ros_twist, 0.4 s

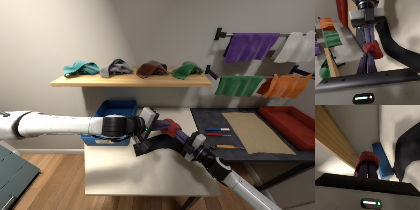R 524 -70 144, 78 63 0, -26 31 -91, 4. L 494 -43 195, 52 -64 -57, -35 44 -82, 5. Base. Head 0 38. Camera 156 0 577, 79 0 -61, 0 -100 0

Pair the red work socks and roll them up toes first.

right_twist: {linear: {x: 0.000, y: 0.000, z: 0.000}, angular: {x: 0.00, y: 0.01, z: -0.01}}
right_gripper: {position: 0.004}
left_twist: {linear: {x: -0.012, y: 0.020, z: -0.037}, angular: {x: -0.07, y: -0.07, z: -0.01}}
left_gripper: {position: 0.003}
cmd_vel: {linear: {x: 0.000, y: 0.000}, angular: {z: 0.000}}
head: {pan: 0.00, tilt: 0.00}
